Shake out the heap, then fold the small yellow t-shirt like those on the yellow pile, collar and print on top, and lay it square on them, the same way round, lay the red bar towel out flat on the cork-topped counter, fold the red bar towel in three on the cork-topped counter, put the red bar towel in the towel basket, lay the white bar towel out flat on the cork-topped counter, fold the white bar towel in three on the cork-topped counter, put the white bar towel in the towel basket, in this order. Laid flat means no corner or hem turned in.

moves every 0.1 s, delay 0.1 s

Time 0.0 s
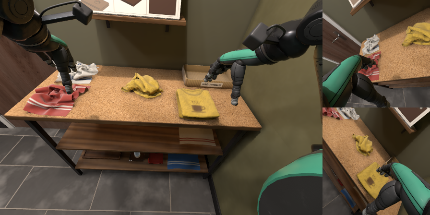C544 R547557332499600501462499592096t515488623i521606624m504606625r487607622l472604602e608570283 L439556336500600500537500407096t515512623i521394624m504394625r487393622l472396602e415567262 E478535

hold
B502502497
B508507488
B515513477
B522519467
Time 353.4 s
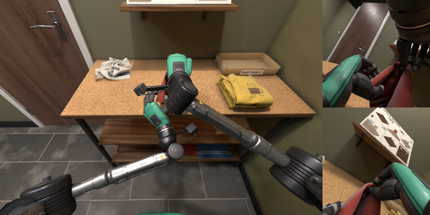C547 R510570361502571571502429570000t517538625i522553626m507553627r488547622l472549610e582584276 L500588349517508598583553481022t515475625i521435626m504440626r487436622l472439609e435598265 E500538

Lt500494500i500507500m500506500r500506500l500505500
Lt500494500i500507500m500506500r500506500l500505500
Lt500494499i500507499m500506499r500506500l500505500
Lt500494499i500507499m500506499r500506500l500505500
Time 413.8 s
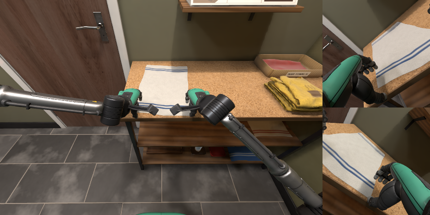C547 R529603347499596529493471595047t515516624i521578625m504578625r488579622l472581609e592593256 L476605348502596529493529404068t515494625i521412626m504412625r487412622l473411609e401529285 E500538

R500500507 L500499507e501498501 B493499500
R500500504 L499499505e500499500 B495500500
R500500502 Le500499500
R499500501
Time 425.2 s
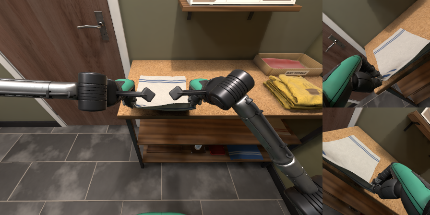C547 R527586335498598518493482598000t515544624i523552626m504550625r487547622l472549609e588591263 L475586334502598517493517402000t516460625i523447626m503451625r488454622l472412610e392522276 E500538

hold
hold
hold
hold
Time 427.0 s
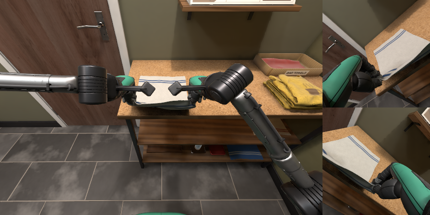C547 R527585338499599517493483598000t514545624i523552626m504550625r487547622l472549609e587590265 L475585337501599517493517402000t516460625i523447626m503451625r488454622l472412610e393522277 E500538

R501498519499500500500 L500497523499500500500e509494507
R500499519498500500500 L500498522499500500500e508498507
R500499520 L500499522499500500500e508499507
R501501520499500500500 L499501521498500500500
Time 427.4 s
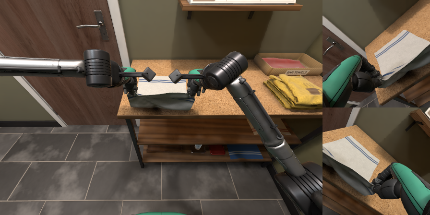C548 R528584347499599514493486599000t514545624i523552626m504550625r487547622l472549609e584587271 L475584348501599515493515401000t516460625i523447626m503451625r488454622l472412610e397520281 E500538

R501504519498500500500 L500503521498500500500
R500508519 L500508521498500501500
R500511520498500500500 L500511521
R500513520498501500500 L500512520499500500500
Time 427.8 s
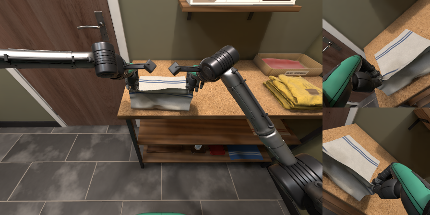C547 R528588356499599511493489599000t514545624i523552626m504550625r487547622l472549609e581586275 L475587357501599511492511401000t516460625i523447626m503451625r488454622l472412610e401522285 E500538

R501513518498501500500 L500513518498500500500
R501513516499500500500 L500514517498500500500
R501514515499500500500 L500515517
R501516515499500500500 L499516516499499500500e511505508
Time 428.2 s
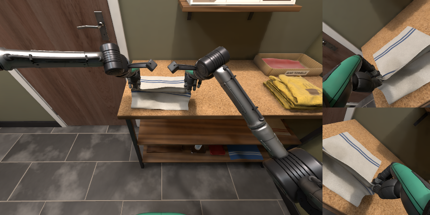C547 R528594364499600508493492599000t514545624i523552626m504550625r487547622l472549609e578585277 L475593365501600508492508401000t516460625i523447626m503451625r488454622l472412610e406526289 E500538

R500517514499500500500 L499517515498500500500
R500517512499500500500 L499517514
R501517511499500500500 L500518511499500500500
R501518510499500500500 L500519509
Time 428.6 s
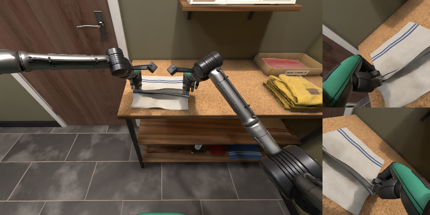C547 R528601370499600505493495600000t514545624i523552626m504550625r487547622l472549609e576585278 L475600372501600505492505400000t516460625i523447626m503451625r488454622l472412610e411529292 E500538

R500518508 L500521508499500501500
R500516506499500499500 L499519507
R500513505 L499515504
R500508503 L499510502500499500500
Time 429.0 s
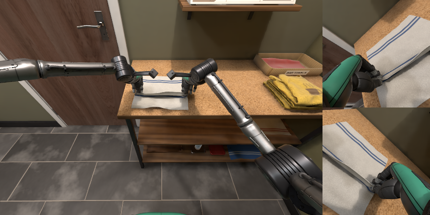C547 R528608373500600504493496600000t514545624i523552626m504550625r487547622l472549609e574585278 L475608375500600504492504400000t516460625i523447626m503451625r488454622l472412610e413532293 E500538

R501504500
L500501500500500500500
hold
hold
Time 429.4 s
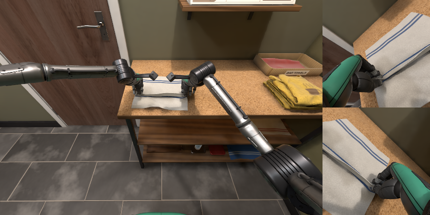C547 R528610374500600504493496600000t515545624i523552626m504550625r487547622l472549609e574585278 L475610376500600504493504400000t516460625i523447626m503451625r488454622l472412610e414534294 E500538

hold
R500500500
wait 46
R500499501502500501500t504527486i496481491m501494496r500503500l500502500 L500501500502500500500t503468484i497520491m502506496r500497500
R500499502504500501500t502508495i498496497m500505499r500507500l498510501 L500500500504500500500t501487493i498505497m501494499r499489501l500506501e498498499
R500500503505500500500t501485500i498513499m500518501r499517501l499521501 L500500502504500500500t500510499i499488500m500484500r499480501l501511500e500498500
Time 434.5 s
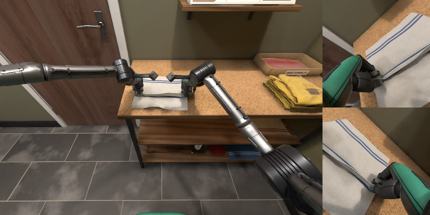C547 R528610374499600506493494600000t515545624i523553626m504551625r488548622l472550609e574586277 L475610376501600506493506400000t515460625i521447626m504451625r488452622l472412610e414534294 E500538

R500500504505500500500t500476501i499517500m500515500r500519500l501522500 L500500504505500500500t500519499i500482499m500479501r499481500l501512499
R500500506505500500500t502474502i498517499m501514500l502514499 L500500506505500499500t500522500i500481499m500483500r500489499l500507498
R500499508505500500500t500486501i499510500m500508500r501508499l502507499 L500499507505500499500t500513500i500490499m500491500l500501499
R500499509505500500500i499503499r500506500 L500499509505500500500t500504501i500497500r501495500l500500499
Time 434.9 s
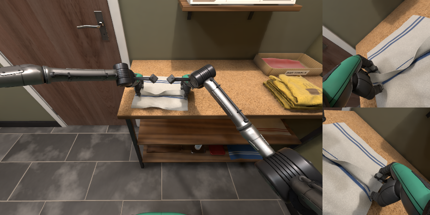C547 R528610377499599513493487599032t515523624i521571626m504569625r487567622l472572609e575587277 L475610378501599513493513401034t515477624i521429625m504429625r487433622l472426609e414535294 E500538

R499499511505500501500 L501499510505500500500
R500499512505500501500t500501500 L501498511505500500500t500499500
R500498513505500500500 L500498512505500500500t500499500
R500498512505500500500 L500498512505500499500l500500501
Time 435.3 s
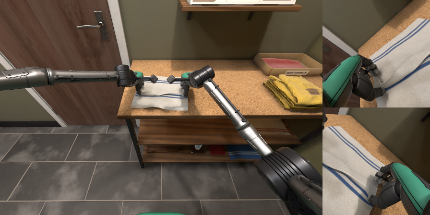C547 R528609381498598519493481598036t515521624i521572625m504572625r487572622l473574609e574586277 L475610382501598519493519402036t515479625i521428625m504428625r488428622l473426609e415536294 E500538

R500498511505500500500 L500498511505500499500
R500498510505500501500 L500498509505500500500
R500498508505500501500 L500498507505500500500
R500496505505501500500 L500496504505500500500
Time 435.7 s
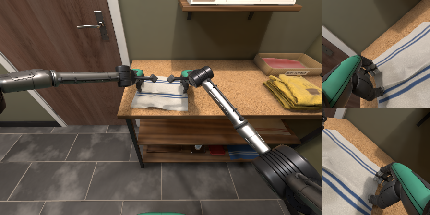C547 R528609387498596527493473596036t515521624i521572625m504572625r487572622l473574609e573586278 L475609388502596527493527404036t515478625i521428625m504428625r488428622l473426610e416539295 E500538

R500493502505501500500 L500494502505500500500e498498499
R500489501 L500489501
R501486500e505496503 L500485500
R500481496 L500481496
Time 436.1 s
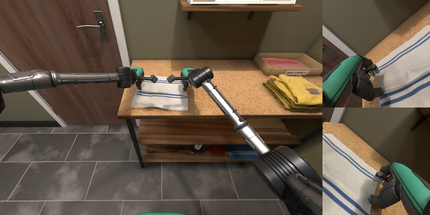C547 R528605389498595532494468595036t515521624i521572625m504572625r487572622l473574609e573585278 L475605389502595532493532406036t515478625i521428625m504428625r488428622l473426610e415537294 E500538

R500478490 L500479491
R500478481 L500479481
R499482472500499500500 L500481472e481488489
R500487463 L500486463e479489487
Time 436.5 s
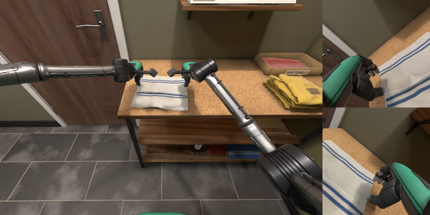C548 R528597384498595532494468594036t515521624i521572625m504572625r487572622l473574609e576585277 L475598385502595532493532406036t515478625i521428625m504428625r488428622l473426610e411533292 E500538

R500493457500500500500 L501493457e479491486
R500500454 L501500454e480497486
R500504455 L500505455e482502487
R500508459 L500509459e485504489
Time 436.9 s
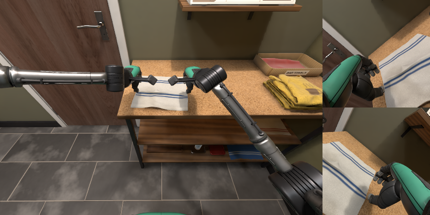C547 R528594364497594533494467594036t515521624i521572625m504572625r487572622l473574609e584592265 L475594365502594533493533406036t515478625i521428625m504428625r488428622l473426610e400531285 E500538

R500511465 L500512464e488505491
R500511474 L500511473e492505494
R500509482 L500509482e496503497
R500505491 L500506491
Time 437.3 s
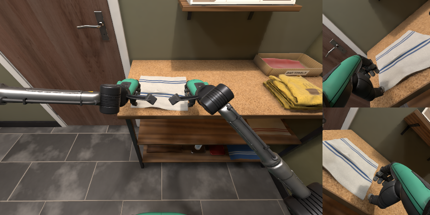C547 R528597351497594533494467594036t515521624i521572625m504572625r487572622l473574609e588594258 L475598352502594533493533406036t515478625i521428625m504428625r488428622l473426610e397532283 E500538

hold
R500500500
hold
R499500500t500497500i500503500m500503500r500503500l500503500 L500500500500500499500t500503500i500498500m500497500r500497500l500497500
R499501500501500500500t500492500i500509500m500508500r500509500l500509500 L499500500501500499500t500508500i500492500m500492500r500491500l500491500
